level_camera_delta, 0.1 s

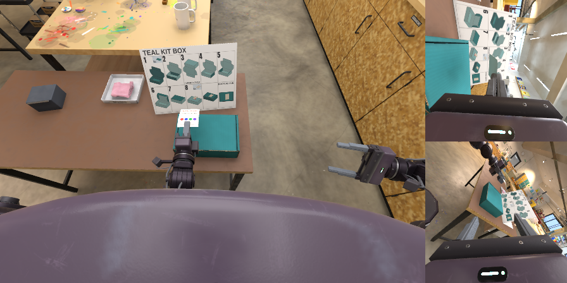R 396 519 203, -91 24 33, 0 -81 58, 80. L -94 534 335, 0 11 99, 0 -99 11, 0. Base. Camera 740, 0 89 45, 100 0 0

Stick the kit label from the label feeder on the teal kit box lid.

R499499500500500500500 L499500500500500500501 B499474500
